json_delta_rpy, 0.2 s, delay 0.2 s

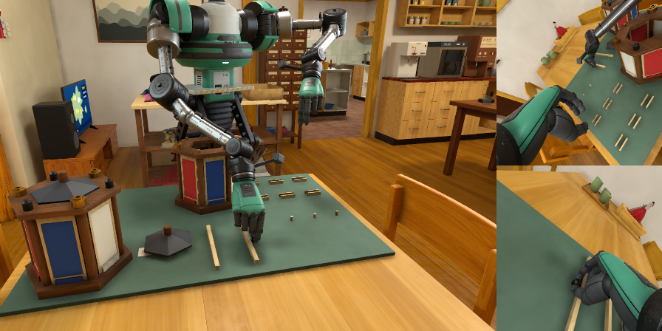R 604 -290 27, 0 0 -100, 91 -42 0, 3, tips 15 35 124, 16 60 124, 7 45 62, -10 42 56, -22 41 51. L 433 55 248, 0 0 -100, -66 75 0, 20, tips 15 -29 125, 24 -64 126, 6 -64 125, -10 -40 66, -22 -39 60. Base. Camera 1155 -735 468, -74 57 -34, 61 79 0

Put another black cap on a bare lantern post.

{"right": {"position": {"x": -13.5, "y": -1.4, "z": 26.9}, "rotation": {"roll": 0.3, "pitch": 0.3, "yaw": 3.4}, "grip": 0.00}}
